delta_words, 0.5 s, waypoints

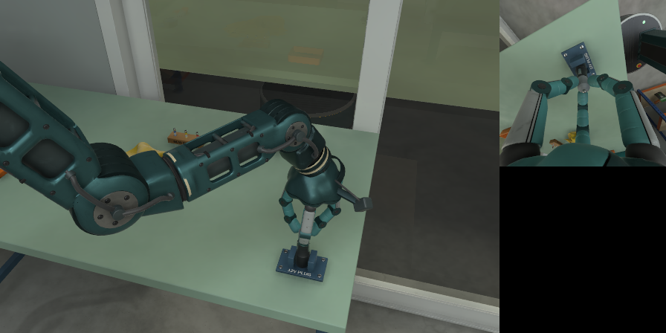R 82 613 580, -9 100 -3, -94 -10 -32, 18, tips 0 -16 152, 16 9 153, -15 9 152. Base. Camera 708, -2 62 78, 100 3 0

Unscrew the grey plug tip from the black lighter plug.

R left 1 down 1 near 1 cw 41 open 5t500497500i502501499m498501500
